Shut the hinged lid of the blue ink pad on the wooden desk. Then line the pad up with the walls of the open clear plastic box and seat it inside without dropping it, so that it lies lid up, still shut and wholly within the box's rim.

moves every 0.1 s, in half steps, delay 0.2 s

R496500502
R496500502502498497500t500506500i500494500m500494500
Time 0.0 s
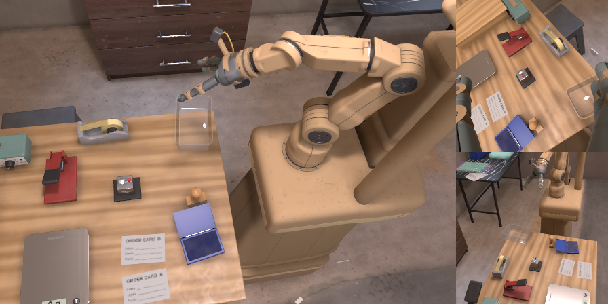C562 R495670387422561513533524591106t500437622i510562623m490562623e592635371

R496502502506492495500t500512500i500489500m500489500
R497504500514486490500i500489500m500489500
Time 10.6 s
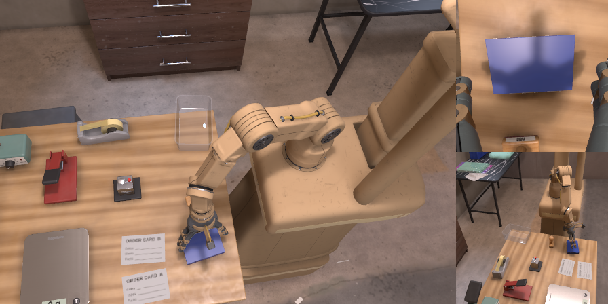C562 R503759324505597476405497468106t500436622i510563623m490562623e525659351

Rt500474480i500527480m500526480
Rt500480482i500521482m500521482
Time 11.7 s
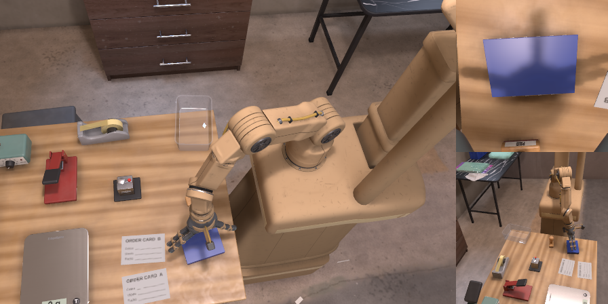C562 R503762324505597476405497468106t500416609i510587607m490586608e524661351

R499536502t500492493m500495504
R499526502t500488490i500498502
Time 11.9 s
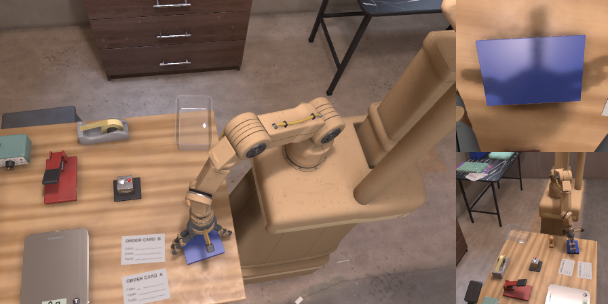C562 R503768324505597476405497468106t500423615i510580612m490579612e522666350

R499518502t500515510i500496502m500495503
R499510502t500501500i500497501m500498501
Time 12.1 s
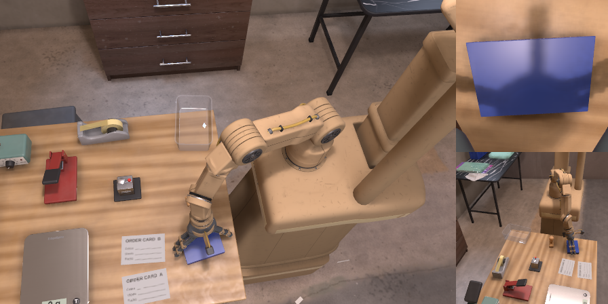C562 R503773324505597476405497468106t500419611i510576615m490576615e521669349

Rt500503502i500497502m500498502
Rt500501500m500499501
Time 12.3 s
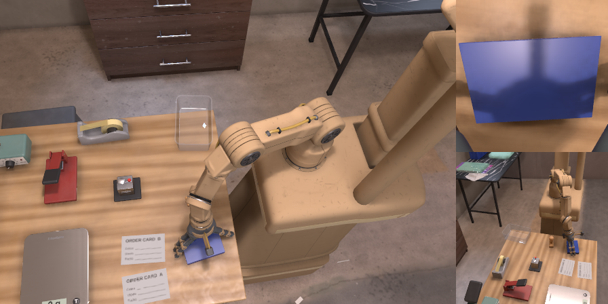C562 R503775324505597476405497468106t500416609i510575616m490574616e520671349

Rt500509507i500497503m500496503
Rt500514509i500491505m500491505
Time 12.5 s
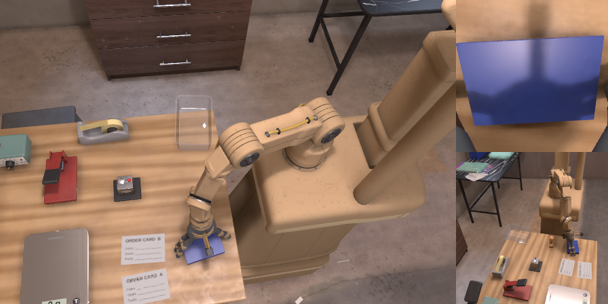C562 R503775324505597476405497468106t500421612i510573617m490573617e520672349

Rt500514508i500487505m500487505
Rt500515505i500487504m500487504
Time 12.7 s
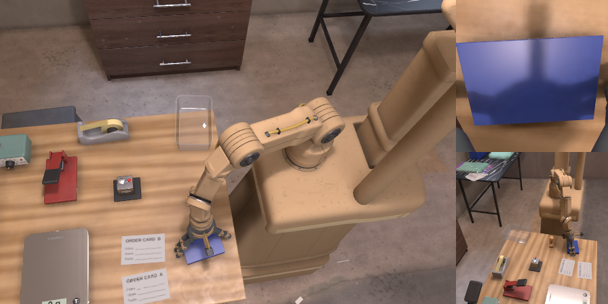C562 R503775324505597476405497468106t500423614i510572618m490572618e520672349

Rt500513502i500491502m500490502
Rt500509502i500490501m500499501
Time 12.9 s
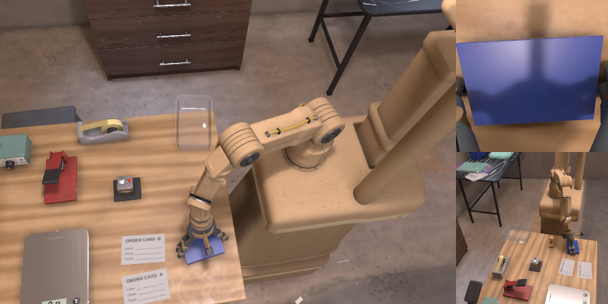C562 R503775324505597476405497468106t500432620i510566621m490566621e520672349

Rt500502501i500497501m500497501
Rt500509505i500486504m500485504
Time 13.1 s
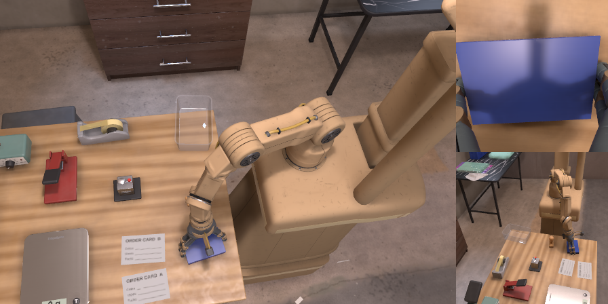C562 R504775324505597476405497468106t500436621i510559623m490559623e520672349

Rt500524507i500476504m500473504
Rt500533506i500469503m500468503
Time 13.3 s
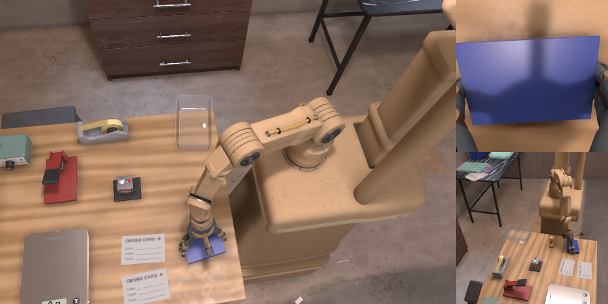C562 R504775324505597476405497468106t500437620i510558622m490560623e520672349

Rt500534506i500471503m500470503
Rt500539506i500467501m500467501
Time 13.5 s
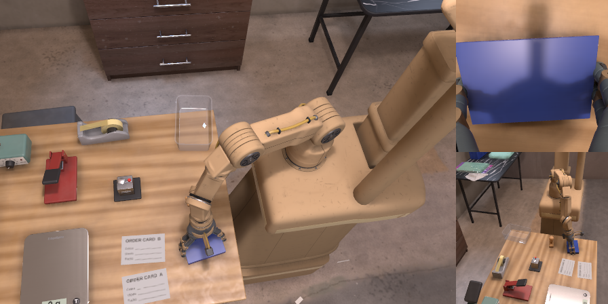C562 R503775324505597476405497468106t500436621i510557623m490557624e520671349

hold
Rt500538506
hold
R500500503500498500500
R499484504500494500500
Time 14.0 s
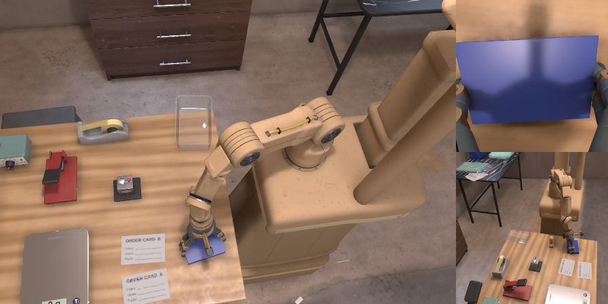C562 R503775324505597476405497468105t500437622i510556623m490556623e520671349

R499464509500490500500
R499440526500482500500
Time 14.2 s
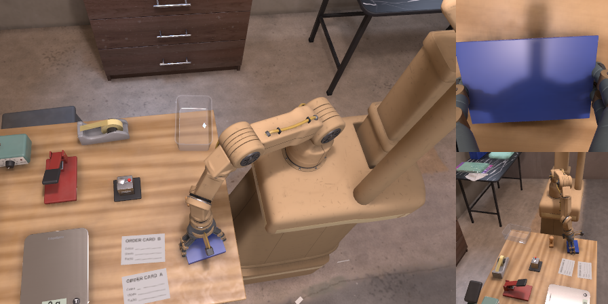C562 R503774324505597476406497467105t500437622i510556623m490556623e520671349

R496424546500474500500
R494422567500468500500
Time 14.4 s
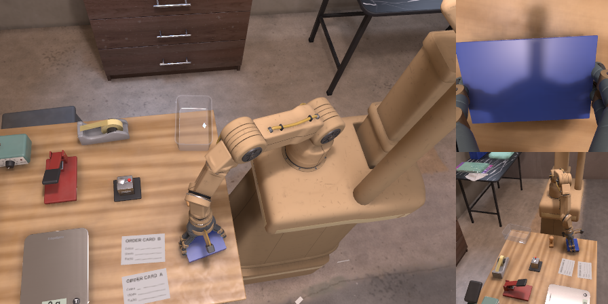C562 R503769326506597476408497462105t500436621i510555623m490555623e521668350

R492430583501466498500
R491442595501466498500
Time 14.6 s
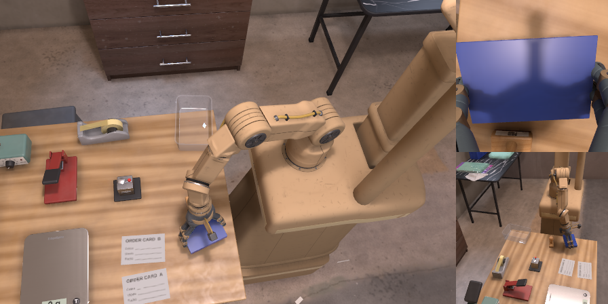C562 R503760331508597477412496452105t500436621i510555623m490555623e522661354

R491452602501466498500
R490460606501466498500
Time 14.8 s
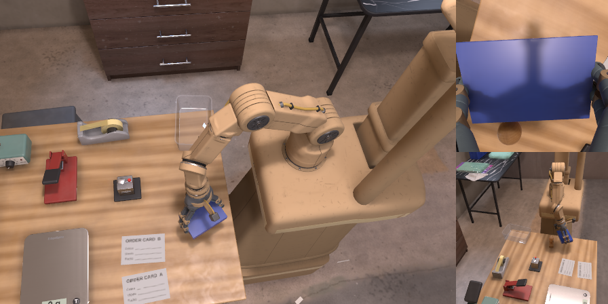C562 R502753341511597478419496441105t500436621i510555623m490555623e524655360

R491468609503468500500
R491478612503468500500
